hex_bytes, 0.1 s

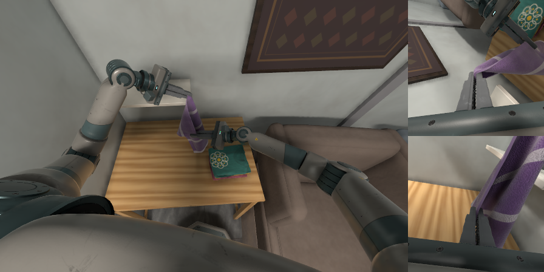R -54 637 463, -90 34 28, 23 -18 96, 3. L -68 432 519, 70 61 37, -47 79 -40, 4. Base. Head 14 54. Camera 869, 0 81 58, 100 0 0

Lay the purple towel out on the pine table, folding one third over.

800800800800800800FFF800800800800800800F4F800800800800800
